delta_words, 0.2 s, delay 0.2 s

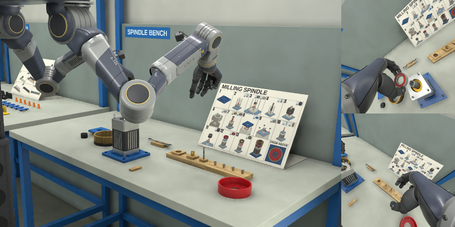R 90 231 1333, -30 94 17, 49 0 87, 49, tips 15 15 124, 24 79 125, 6 79 125, -10 40 66, -21 40 60. L -180 286 1585, 0 100 1, -68 1 -73, 40, tips 15 -19 125, 24 -74 126, 6 -74 125, -10 -42 56, -22 -41 51. Base. Camera 1382, 0 22 98, 100 -1 0

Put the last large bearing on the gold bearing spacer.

R right 0 tipaway 0t500500500i500500500m500500500r500500500l499500500 L right 6 down 24 near 23 cw 1 close 15t501486498i499508499m500507498r500500500l500500500 B500500500
